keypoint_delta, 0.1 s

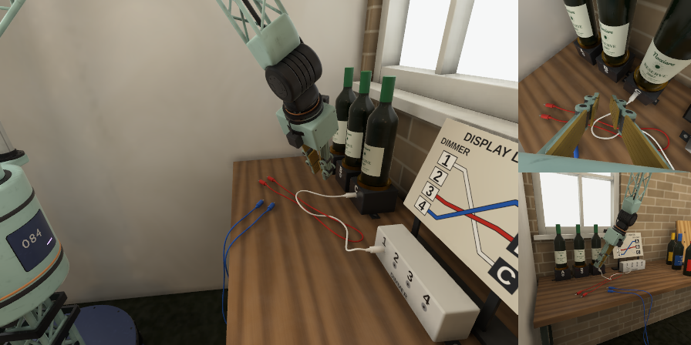R 164 349 712, 29 85 44, 64 17 -75, 28. Camera 466, -3 44 90, 100 6 0

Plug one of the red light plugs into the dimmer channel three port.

R492500516468502501483500517
